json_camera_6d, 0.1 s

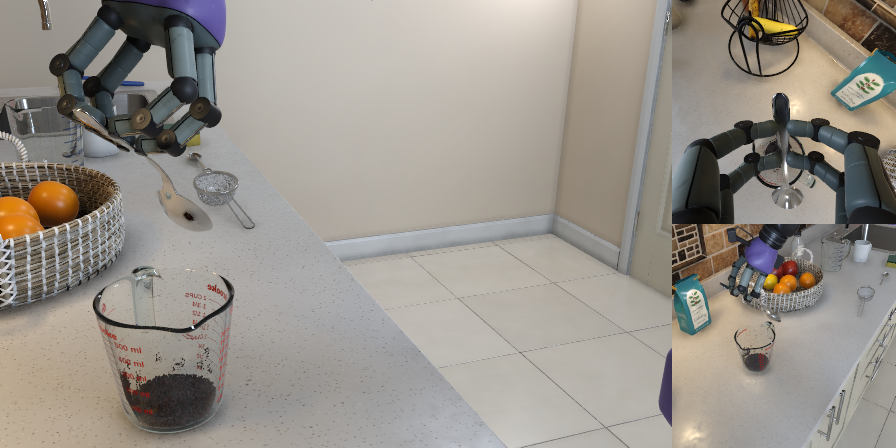R -160 -57 528, -30 94 -15, -90 -23 37, 7, tips 18 -13 130, 18 10 130, -18 9 131, -18 -10 131. Camera 374, 0 -94 -34
{"arm": {"position": [-0.160, -0.057, 0.528], "rotation": [-0.314, -0.247, -0.917, -0.901, -0.226, 0.370], "gripper": 0.007, "thumb": [0.018, -0.013, 0.130], "index": [0.018, 0.010, 0.130], "middle": [-0.018, 0.009, 0.131], "ring": [-0.018, -0.010, 0.131]}}

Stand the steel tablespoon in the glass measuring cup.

{"arm": {"position": [-0.173, -0.056, 0.509], "rotation": [-0.365, -0.363, -0.857, -0.869, -0.197, 0.454], "gripper": 0.000, "thumb": [0.018, -0.007, 0.127], "index": [0.018, 0.000, 0.124], "middle": [-0.018, -0.001, 0.125], "ring": [-0.018, 0.000, 0.125]}}
